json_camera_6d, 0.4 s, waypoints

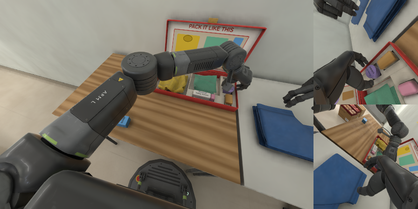R 505 1 361, 4 55 83, -96 -21 18, 64, tips 15 7 125, 24 86 126, 7 86 125, -10 41 66, -21 39 60. L 370 -93 519, 15 19 97, -96 -20 18, 52, tips 15 -14 125, 24 -82 126, 6 -81 126, -10 -41 58, -22 -40 53. Base. Camera 457, -4 -56 -83
{"right": {"position": [0.505, 0.001, 0.361], "rotation": [-0.271, 0.807, -0.525, -0.962, -0.205, 0.181], "gripper": 0.064, "thumb": [0.015, 0.007, 0.125], "index": [0.024, 0.086, 0.126], "middle": [0.007, 0.086, 0.125], "ring": [-0.010, 0.041, 0.066], "little": [-0.021, 0.039, 0.060]}, "left": {"position": [0.370, -0.093, 0.519], "rotation": [-0.230, 0.962, -0.149, -0.962, -0.201, 0.184], "gripper": 0.052, "thumb": [0.015, -0.014, 0.125], "index": [0.024, -0.082, 0.126], "middle": [0.006, -0.081, 0.126], "ring": [-0.010, -0.041, 0.058], "little": [-0.022, -0.040, 0.053]}, "base": [0.000, 0.000, 0.000]}

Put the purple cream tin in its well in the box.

{"right": {"position": [0.505, 0.001, 0.361], "rotation": [-0.271, 0.807, -0.525, -0.962, -0.205, 0.181], "gripper": 0.064, "thumb": [0.015, 0.007, 0.125], "index": [0.024, 0.086, 0.126], "middle": [0.007, 0.087, 0.125], "ring": [-0.010, 0.041, 0.065], "little": [-0.022, 0.039, 0.059]}, "left": {"position": [0.367, -0.108, 0.499], "rotation": [-0.229, 0.962, -0.149, -0.962, -0.201, 0.184], "gripper": 0.060, "thumb": [0.015, -0.009, 0.125], "index": [0.024, -0.085, 0.126], "middle": [0.006, -0.085, 0.126], "ring": [-0.010, -0.041, 0.063], "little": [-0.021, -0.038, 0.059]}, "base": [0.000, 0.000, 0.000]}
